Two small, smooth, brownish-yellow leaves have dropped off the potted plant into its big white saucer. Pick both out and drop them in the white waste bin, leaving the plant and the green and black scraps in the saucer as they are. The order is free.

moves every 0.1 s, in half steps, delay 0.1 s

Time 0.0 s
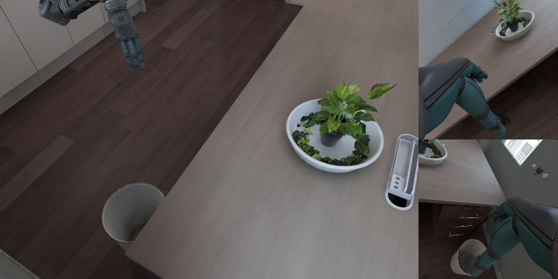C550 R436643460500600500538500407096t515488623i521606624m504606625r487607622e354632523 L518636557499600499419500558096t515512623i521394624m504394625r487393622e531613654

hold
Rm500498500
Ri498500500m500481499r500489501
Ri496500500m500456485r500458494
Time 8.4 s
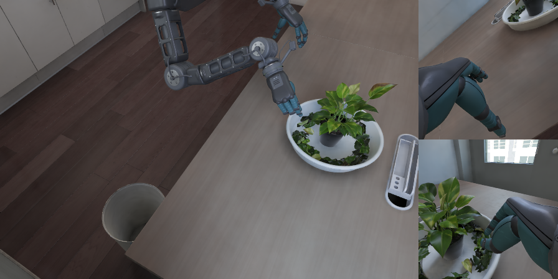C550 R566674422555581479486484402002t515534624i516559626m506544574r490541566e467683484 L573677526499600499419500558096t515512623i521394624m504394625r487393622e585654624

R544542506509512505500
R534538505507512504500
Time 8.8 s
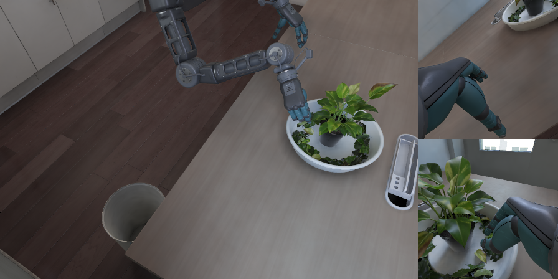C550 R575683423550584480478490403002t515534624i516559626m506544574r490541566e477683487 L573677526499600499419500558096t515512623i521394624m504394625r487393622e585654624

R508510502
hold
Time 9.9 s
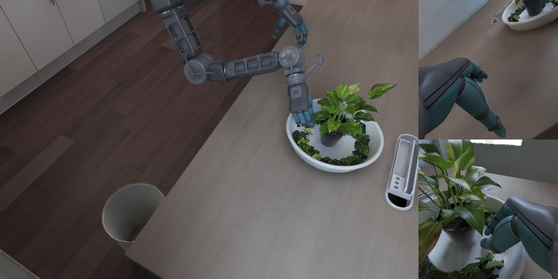C550 R579689424545586474464491407002t515534624i516559626m506544574r490541566e485681490 L573677526499600499419500558096t515512623i521394624m504394625r487393622e585654624

R508520502502514505500e518488496
R504516500502512505500e516488493
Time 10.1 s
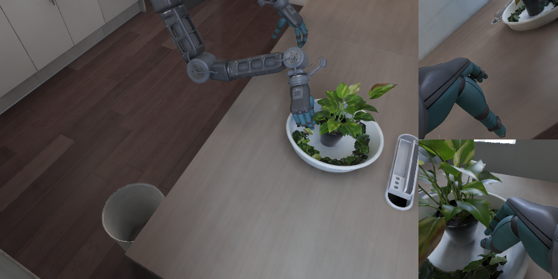C550 R580692424542586472458491410002t515534624i516559626m506544574r490541566e488680491 L573677526499600499419500558096t515512623i521394624m504394625r487393622e585654624

R503516499502512505500e512488491
R503514499503510504500e509490491
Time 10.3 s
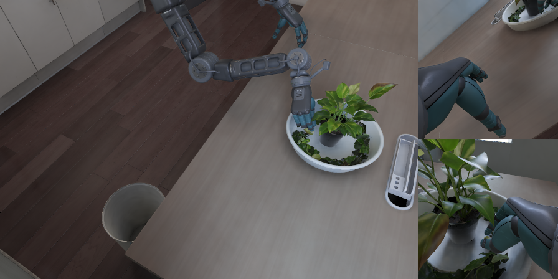C550 R581693424539587471455490411002t515534624i516559626m506544574r490541566e489679490 L573677526499600499419500558096t515512623i521394624m504394625r487393622e585654624

R501514498503506504500e507492495
R500512500
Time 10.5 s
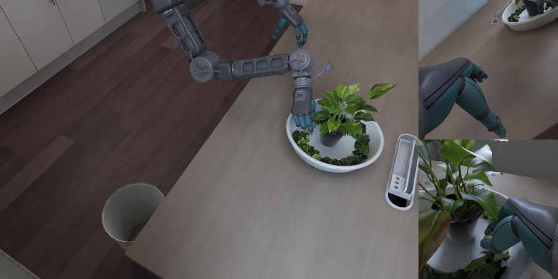C550 R581695424537588470452490413002t515534624i516559626m506544574r490541566e491678489 L573677526499600499419500558096t515512623i521394624m504394625r487393622e585654624

R500508500501500503500
hold
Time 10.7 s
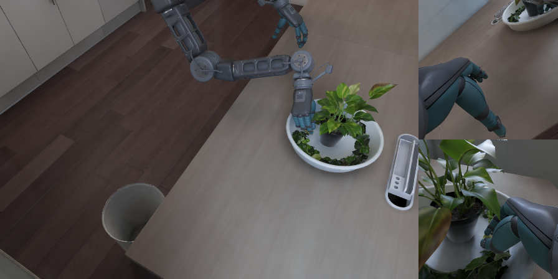C550 R581696424536588470451490413002t515534624i516559626m506544574r490541566e491677489 L573677526499600499419500558096t515512623i521394624m504394625r487393622e585654624

R500500500
hold
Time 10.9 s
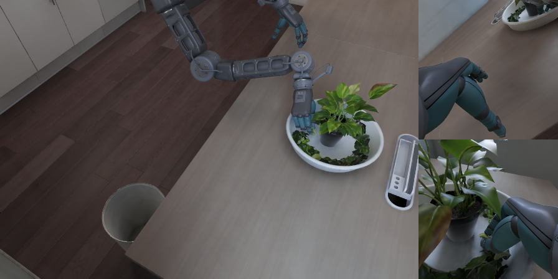C550 R581696424535589470452490413002t515534624i516559626m506544574r490541566e491677489 L573677526499600499419500558096t515512623i521394624m504394625r487393622e585654624

hold
Rt500501500i500499500
Rt500505500i501495500
hold
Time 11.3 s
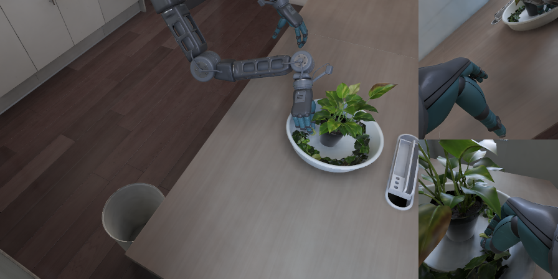C550 R581696424535589470452490413002t515535624i516559626m506544574r490541566e491677489 L573677526499600499419500558096t515512623i521394624m504394625r487393622e585654624

Rt500505500i501494500
Rt500504500i501495500
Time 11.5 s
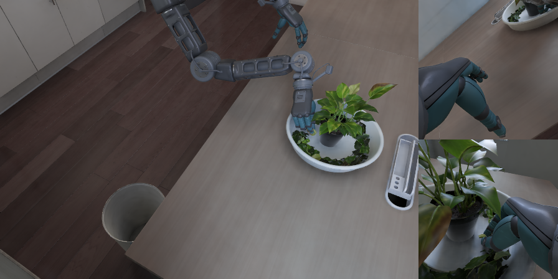C550 R581696424535589470452490413000t515538624i516555626m506544574r490541566e491677489 L573677526499600499419500558096t515512623i521394624m504394625r487393622e585654624

Rt499504500
Rt500502499i500496498r500500499
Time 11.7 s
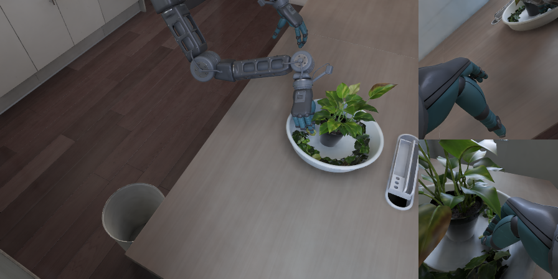C550 R581696424535589470452490413000t515539625i517554626m506544574r490541566e491677489 L573677526499600499419500558096t515512623i521394624m504394625r487393622e585654624

R500496500498500499500m500500498r500500498
R501490503497498496500i500498499m500500497r500500497
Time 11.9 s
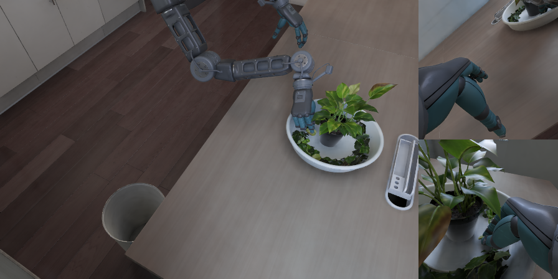C550 R580696424535589470452490413000t515538625i517551626m506544574r490541566e491677489 L573677526499600499419500558096t515512623i521394624m504394625r487393622e585654624

R501486503497494496500
R497484501497492496500
